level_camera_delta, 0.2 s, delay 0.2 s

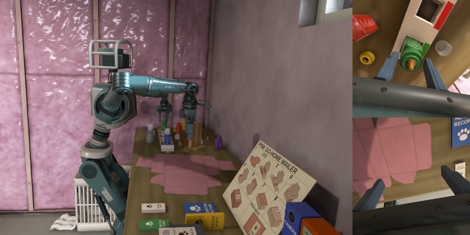R 69 343 1271, 0 100 0, 6 0 -100, 110. L -81 491 2182, 0 100 1, -95 0 -30, 49. Base. Camera 1424, 1 21 98, 100 -4 0

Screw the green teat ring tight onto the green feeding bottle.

R500500500 L500500500499395500500
